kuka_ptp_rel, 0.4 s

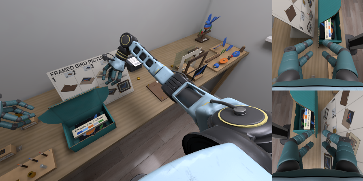R joints 52 27 -25 65 77 -100 19, 577 -181 215, -3 63 -77, 100 1 -3, 24, tips 19 -20 131, 19 20 131, -19 20 131, -19 -19 131. L joints 72 45 -70 70 113 -77 18, 572 179 222, 0 -64 -77, -100 0 -1, 24, tips 18 20 131, 19 -20 130, -19 -20 131, -19 20 130. Torso joints 761. Base. Head -34 49. Camera 120 -44 658, 54 -37 -75, -56 -83 0

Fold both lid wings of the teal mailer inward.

R: PTP_REL {A1 0.08, A2 -0.06, A3 -0.04, A4 -0.23, A5 -0.03, A6 0.03, A7 -0.12}
R: GRIP(24.1)
L: PTP_REL {A1 0.71, A2 -0.04, A3 -1.34, A4 -0.48, A5 1.11, A6 0.48, A7 -0.12}
